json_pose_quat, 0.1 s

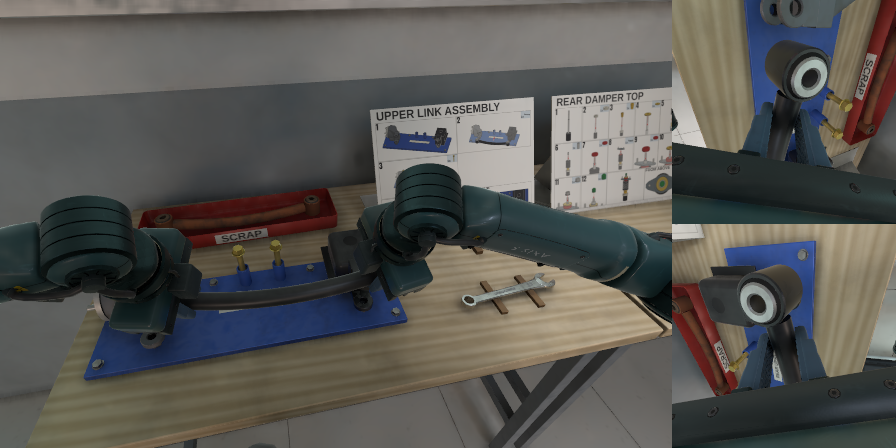R 436 -139 163, 41 7 -91, -89 -16 -42, 24. L 440 126 164, 41 -7 -91, 88 -20 42, 24. Base. Head -11 39. Camera 114 -17 536, 76 -16 -63, -20 -98 0
{"right": {"position": [0.436, -0.139, 0.163], "rotation": [0.164, -0.748, 0.628, -0.139], "gripper": 0.024}, "left": {"position": [0.440, 0.126, 0.164], "rotation": [0.162, 0.761, 0.611, 0.142], "gripper": 0.024}, "base": [0.000, 0.000, 0.000], "head": [-0.200, 0.679]}

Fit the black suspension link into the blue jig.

{"right": {"position": [0.436, -0.140, 0.164], "rotation": [0.165, -0.748, 0.627, -0.141], "gripper": 0.000}, "left": {"position": [0.440, 0.126, 0.166], "rotation": [0.162, 0.762, 0.611, 0.141], "gripper": 0.001}, "base": [-0.001, 0.021, 0.000], "head": [-0.199, 0.680]}
